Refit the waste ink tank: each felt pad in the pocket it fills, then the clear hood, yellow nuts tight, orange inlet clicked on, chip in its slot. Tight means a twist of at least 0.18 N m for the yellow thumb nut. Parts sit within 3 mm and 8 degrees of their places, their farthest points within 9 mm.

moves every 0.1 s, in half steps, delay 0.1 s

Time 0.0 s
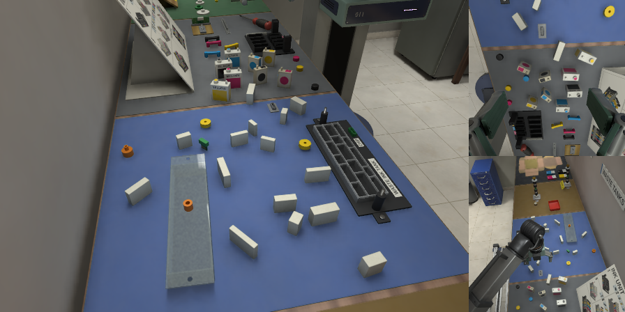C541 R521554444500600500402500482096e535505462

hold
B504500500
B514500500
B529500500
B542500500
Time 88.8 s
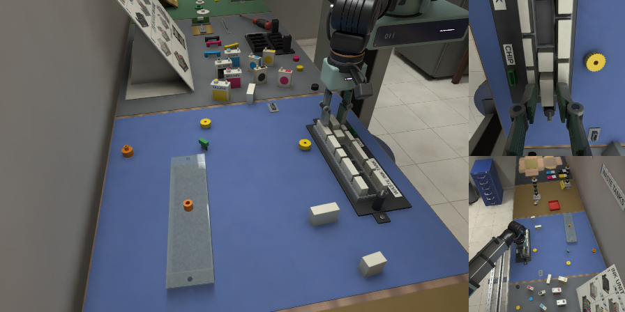C541 R557603399500600500402500482026e569548420

hold
R499486498
R500476497
R500474497
R502482499500500500481
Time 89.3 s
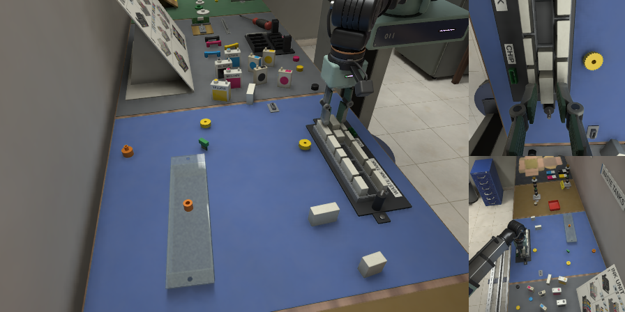C541 R556601399500600500402500482026e569547420

R500494500
R500502500
R500508500
R500512500
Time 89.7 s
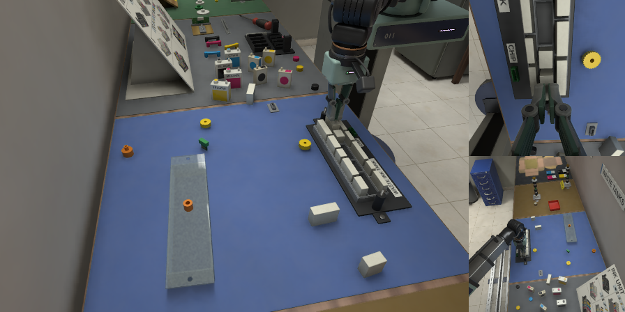C541 R557600399500600500402500482004e569545420

R500518500
R500522500
R500522500
R500518500
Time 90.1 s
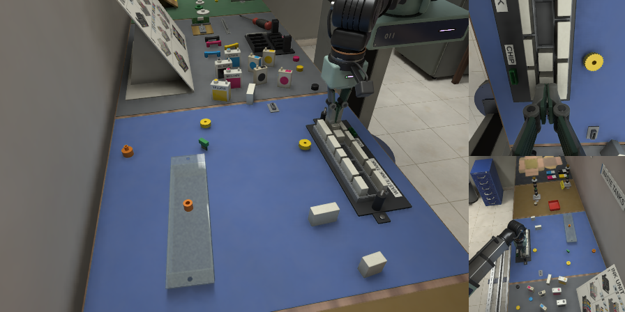C541 R557602399500600500402500482001e569547420

R500512500500500500497
hold
R500506500500500500507
hold
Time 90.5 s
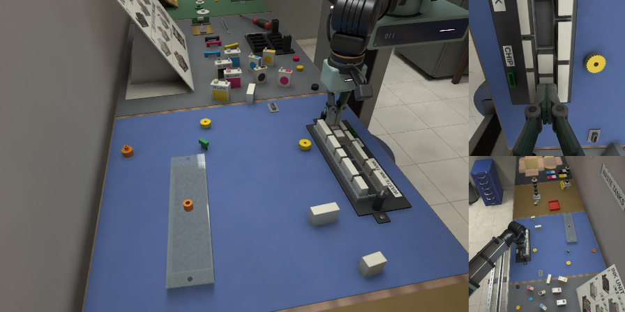C541 R557604399500600500402500482000e569549420

hold
R500504500500500500497
hold
hold
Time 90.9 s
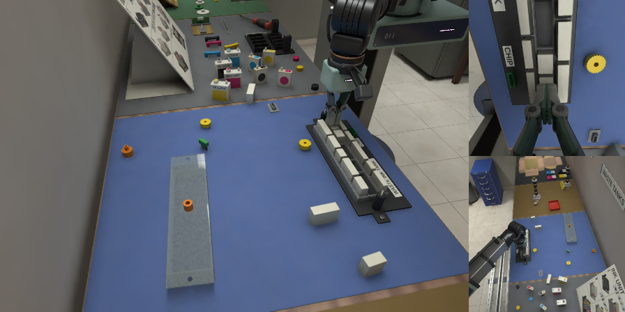C541 R557604399500600500402500482000e569549420

R495484504500500500528
R489466512500502500500
R461452538500508500500
R432452565500516500500
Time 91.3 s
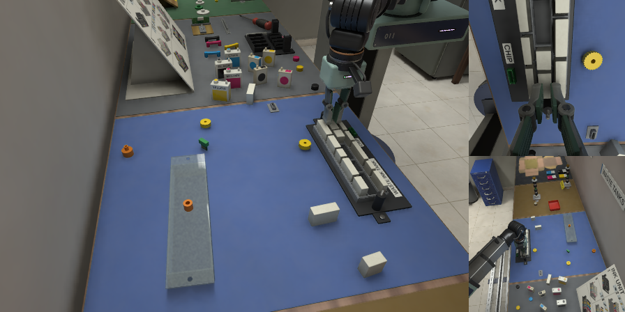C541 R556601400500600500402500483021e569547421

R406468590500522500500
R392482605500524500500
R386492610500526500500
R385498611500526500500
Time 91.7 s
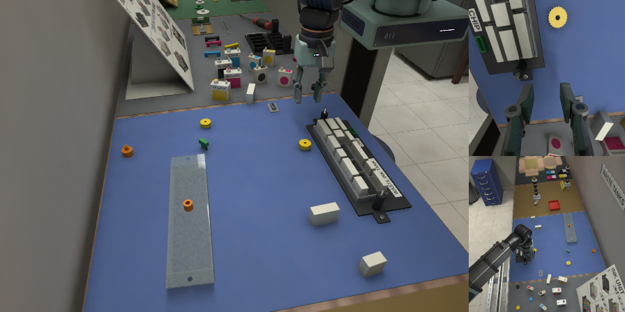C541 R541596413500600500400500494034e559542431

R385500611500526500500
R389500610501524502500
R400502598501522502500
R415504582501518502500
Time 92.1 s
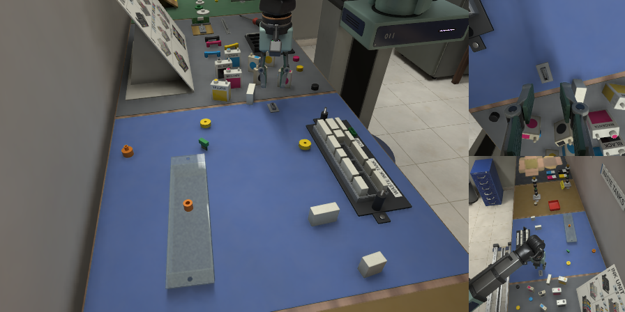C541 R523596431500600499400500508034e543542446

R437510562501514502500
R457512542503510500500
R475510524
hold
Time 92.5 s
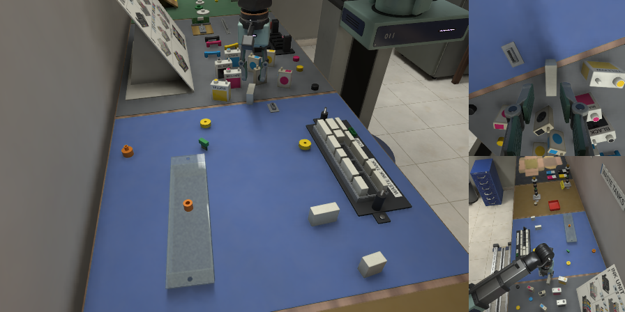C541 R513597441500600500401500515034e533543455

R495502504
hold
hold
R500514500
R500528500
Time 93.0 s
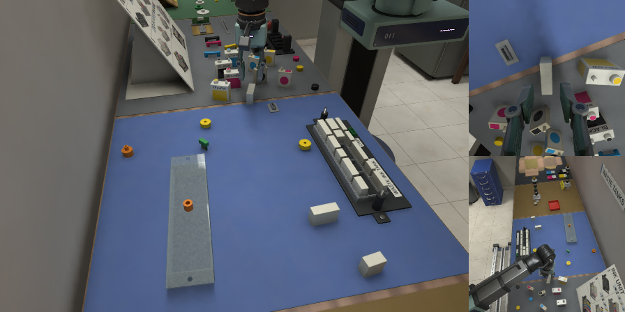C541 R512598442500600501401500516034e532543456

R500542500
R500546500
R500540500
R500528500498500501478
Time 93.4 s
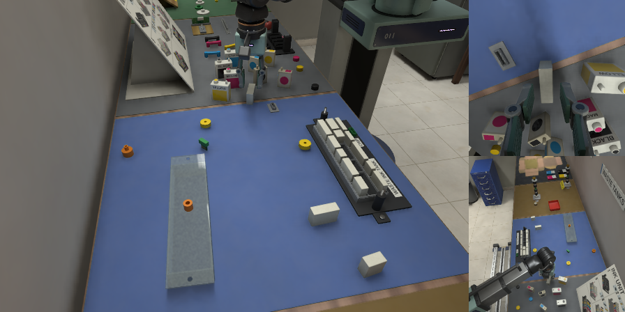C541 R512604442500600501401500516034e532548456

R500518500
hold
hold
hold
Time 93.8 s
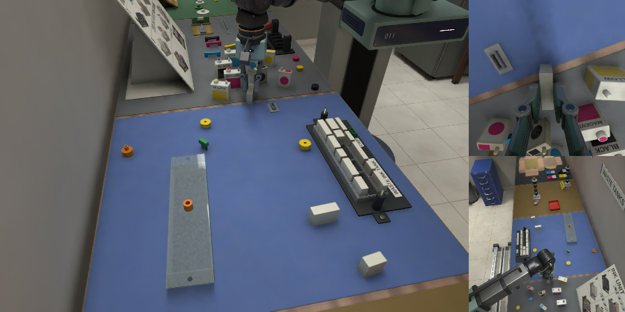C541 R512606442499600500401499516016e532551457

hold
R500504500502500499495
hold
hold
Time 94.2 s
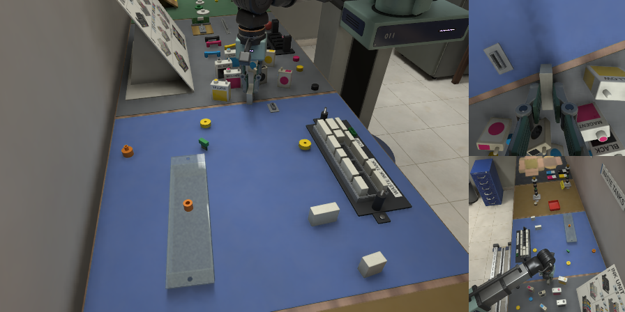C541 R512607442499600500401499516015e532551457

hold
R502480499
R503454495
R515420474500498500500
R531402450500494500500
